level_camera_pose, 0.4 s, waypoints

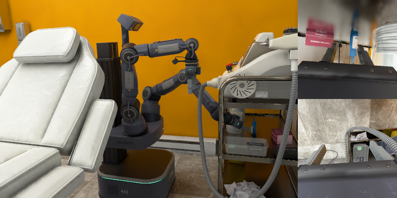R 210 241 1300, 0 100 0, 31 0 95, 110. L 561 536 1502, 80 53 27, -32 0 95, 52. Camera 1050, -1 21 98, 100 5 0
R552560575500600500531500595110 L640634625580553527468500595052

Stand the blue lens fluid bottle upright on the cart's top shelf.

R552569575500600500531500595110 L640634625580553528468500595052
